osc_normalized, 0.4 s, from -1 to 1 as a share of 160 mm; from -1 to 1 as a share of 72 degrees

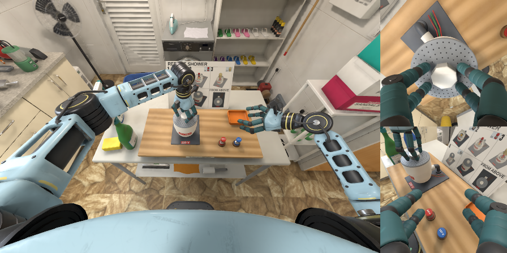R 471 -235 256, 50 67 -54, 80 -59 0, 66, tips 19 -41 131, 19 41 131, -19 41 131, -19 -41 131. L 521 32 208, 0 0 -100, -63 -77 0, 40, tips 19 28 131, 19 -28 131, -19 -28 131, -19 28 131. Base. Head 1 56. Camera 125 -1 702, 56 1 -83, 2 -100 0

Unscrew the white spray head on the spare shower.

[0.000, 0.000, 0.000, 0.000, 0.000, 0.000, -0.19, 0.000, 0.000, 0.000, 0.000, 0.000, 0.000, 0.000, 0.000, 0.000, 0.000, 0.000, 0.000, 0.001, -0.001, 0.002, 0.001, 0.007, -0.630, 0.27, 0.000, 0.000, 0.000, 0.000, 0.000, 0.000, 0.000, 0.000, 0.000, 0.000, 0.000, 0.000, 0.000, 0.000, 0.000, 0.000, 0.000]
